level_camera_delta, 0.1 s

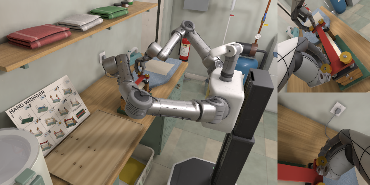R 26 689 1338, 0 100 -1, -71 1 71, 19, tips 16 33 134, 26 68 135, 6 67 135, -11 47 60. L -83 688 1111, -1 100 0, -42 -1 -91, 19, tips 16 -33 134, 26 -69 136, 7 -68 136, -11 -46 60. Base. Camera 1747, 1 54 84, 100 -3 0

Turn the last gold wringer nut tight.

R498499499502558499485t502518494i498490497m500493497r500500500 L499500499499558499485t501481494i498511497m499510495r500500500
